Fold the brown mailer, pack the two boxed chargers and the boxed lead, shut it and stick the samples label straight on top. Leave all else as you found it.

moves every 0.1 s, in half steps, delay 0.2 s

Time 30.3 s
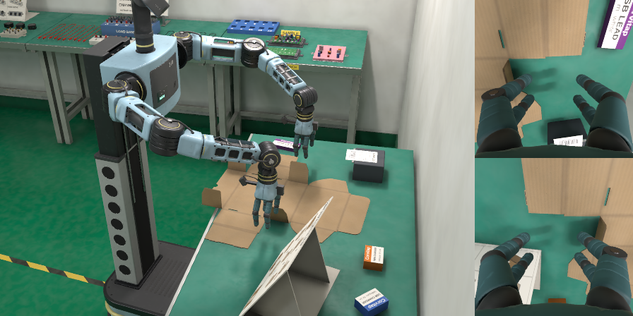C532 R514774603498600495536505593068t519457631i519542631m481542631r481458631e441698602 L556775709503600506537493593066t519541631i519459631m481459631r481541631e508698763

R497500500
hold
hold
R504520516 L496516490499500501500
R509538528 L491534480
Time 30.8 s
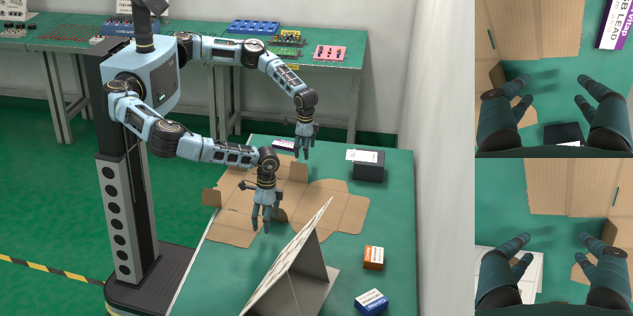C532 R514776601498600495536506593068t519458631i519543631m481543631r481458631e441699602 L557777711503600506537493593068t519542631i519458631m481458631r481542631e508699764

R515550545 L485544463
R518546554 L481542454497500500500
R520522556 L475520448
R519496555 L474496447
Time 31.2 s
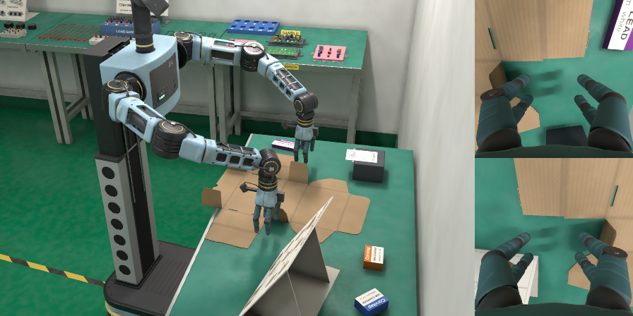C532 R515781605498600495537505593068t519458631i519543631m481543631r481458631e443702605 L556781708502600506537494593068t519542631i519458631m481458631r481542631e508702761

R519482558 L474482447
R519482558 L475484445
R520494559 L474494444
R520504559e532504539 L474504444
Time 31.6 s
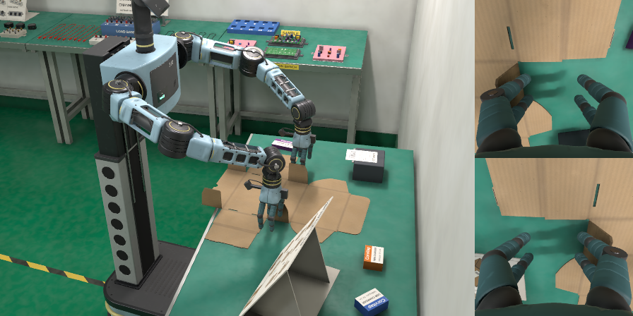C532 R519783614498600495537506593068t519458631i519543631m481543631r481458631e447703609 L552783699502600505537495593068t519542631i519458631m481458631r481542631e507704755

R519518558 L477516447
R518526554 L478526451
R513536547 L480536458
R512540537 L481542465m500499500
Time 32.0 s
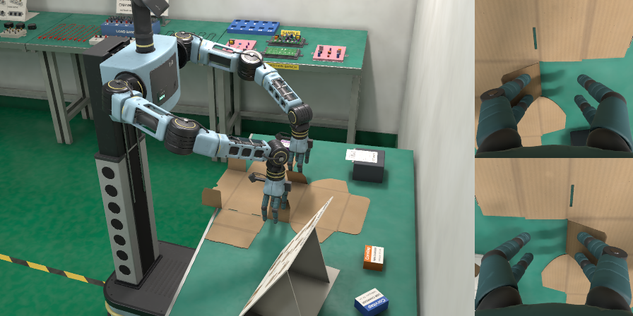C532 R522783622498600495536506593068t519458631i519542631m481542631r481458631e451704614 L549783691502600505537495593068t519542631i519458631m481458631r481542631e505705747

R507540527 L486540475
R504534518 L489536483i500499499
R502524513 L491524492i500498499
Rm500502500
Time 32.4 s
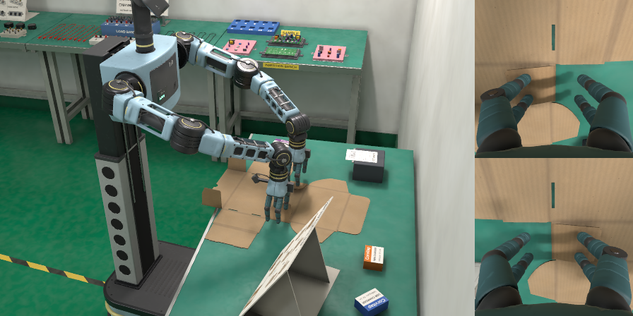C532 R525790630498600495536506593068t519458631i519542631m481542631r481458631e455708621 L546790683501600505537495593067t519542631i519458631m481458631r481542631e500710738

hold
Ri500504500m500505500 L497512500503500500500i500494501
Ri500505500m500506500 Lm500496501
R497508500i500506501m500507500 L499506501i500493501m500495501
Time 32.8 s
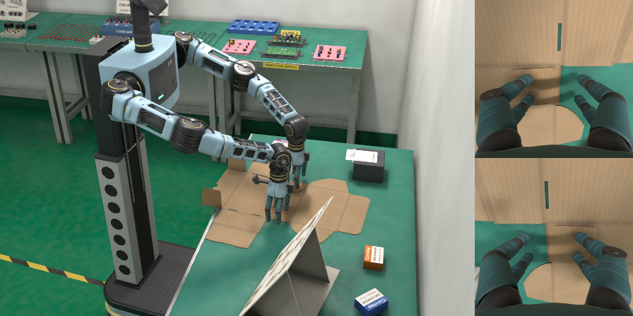C532 R525791631499600496537504593065t519458631i519539631m481539631r481458631e456709623 L546791682502600503537496593065t519542631i519461630m481460630r481542631e499711736

R497476500i500507501m500508500 L497476503i500492501m500494501e513478510
R496440499i500507501m500508500 L499440504i500491501
R496400493i500506500m500505500 L500400511
R490380490i500504500m500499500e485434461 L497380517m500501500
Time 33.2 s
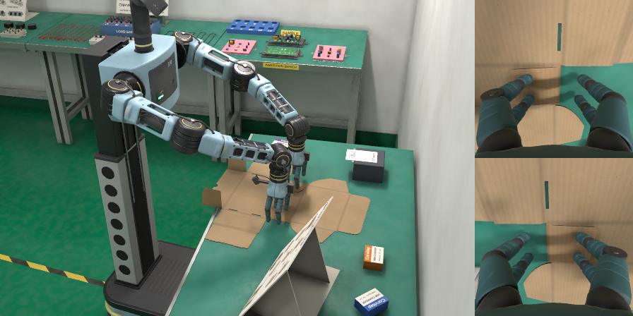C532 R525791631499600496537504593066t519458631i519541631m481542631r481458631e455709622 L546791682501600504537496593067t519542631i519459631m481459631r481542631e499711736

R489404492i500501500m500497500 L497404517i500501500
Ri500498500 L497444511i500503500
Ri500496500 Li500504500
R499494499
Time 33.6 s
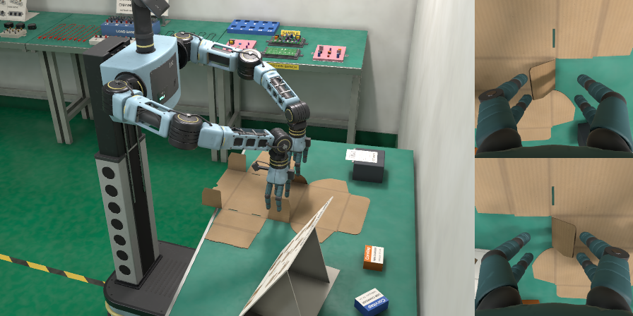C532 R525775630499600495536505593072t519458631i519546631m481545631r481458631e453700615 L546775683503600504537495593073t519542631i519453632m481456631r481542631e505701744

hold
hold
hold
hold
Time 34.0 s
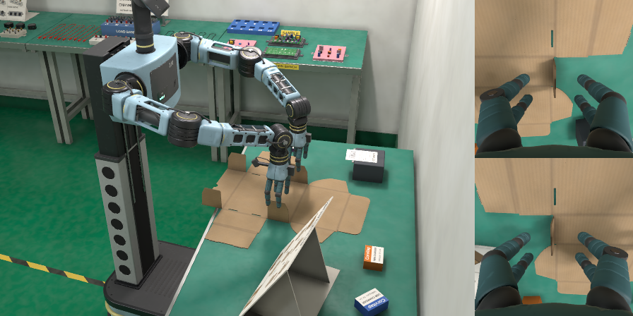C532 R525773629498600495536505593069t519458631i519543631m481543631r481458631e453699615 L547773684502600505537495593069t519542631i519457632m481457631r481542631e505700744

R496498501 L496498504
hold
hold
hold
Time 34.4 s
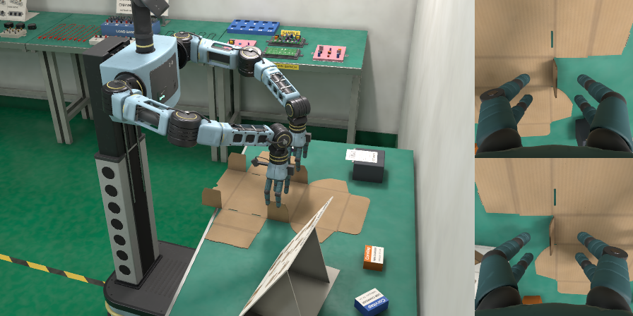C532 R525772629498600495536506593068t519458631i519543631m481543631r481458631e453699615 L546772684502600505537495593069t519542631i519457632m481457631r481542631e505700745

hold
R462492513500500494500t500512500i500489500m500487500r500512500 L472482497t500488500i500511500m500512500r500488500
R427486526497500489500 L443468492499500501500
R397482536498500484500t500512500i500489500m500488500r500512500 L415468487t500488500i500511500m500512500r500488500e509476531
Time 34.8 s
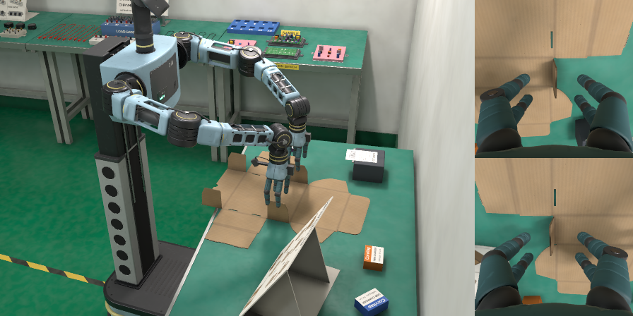C532 R524772629498600495536506593068t519458631i519542631m481543631r481458631e453698615 L546772684502600505537495593069t519542631i519457632m481457631r481542631e505699745

R384484541497500483500t500511500i500488500m500488500r500512500 L398478484t500489500i500512500m500512500r500488500e506476525
R383488542498500484500t500505500i500495500m500495500r500505500 L389492481497500503500t500495500i500511500m500505500r500495500
R384494544498500484500t500505500i500494500m500495500r500505500 L388500483497500503500t500495500i500506500m500506500r500495500
R384498544498500484500i500496499r500503499 L387504481i500503499m500503499r500497499
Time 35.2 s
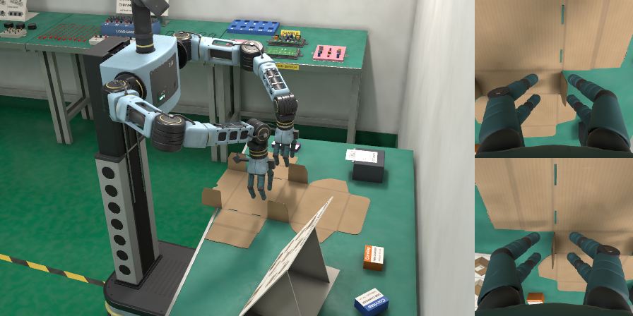C532 R512770634506600493537504593042t519472631i519531632m481530631r481471631e443695603 L535768682502600504537495593043t519528631i519469632m481470631r481529631e507696750

R384498544497500486500t500505499i500491498m500492499r500508498e439496462 L389508481497500503500t500494499i500507498m500509498r500492498
R384498544497500486500t500502499i500496499m500497499r500503499e444494468 L397526483t500498499i500505499m500504499r500496499
R384498544497500486500t500499500i500499500m500499500r500501500 L411548485497500503500t500501500i500501500m500501500r500500501e494522483
R384498544498500484500t500498501r500498501 L436574491497500503500t500502501r500502501e493534482
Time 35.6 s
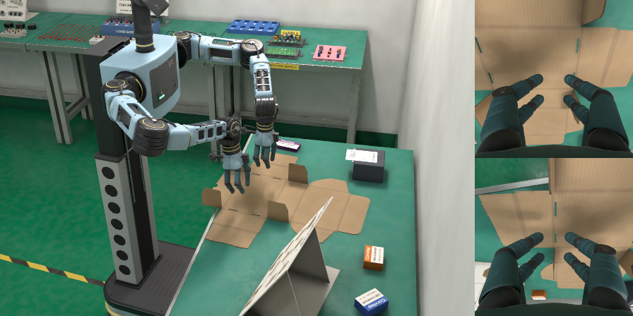C532 R491769641517598491537502593028t519478631i519522631m481523631r481478630e431694595 L515769678502600503537497593027t519522631i519478631m481478630r481522630e507695751

R392498542498500484500 L465592496
R421510532 L483600500496500501500
R456522519 L493596501i500499500
R483532509 L497580503
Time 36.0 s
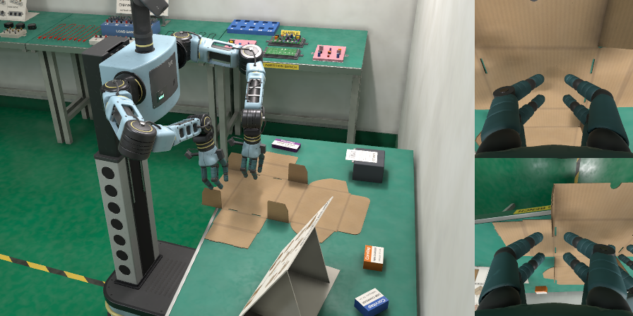C532 R474769647526596489537500593030t519477631i519522631m481523631r481477631e423694591 L506781677500600502537498593029t519523631i519478631m481478631r481523631e506699748

R494536506t500501499 L500560503
R497532503t500505499i500495499m500495499r500506499 L500534503
R497528503t500505500i500496500m500496500r500505500 L500516503
R499522501t500504500i500496500m500496500
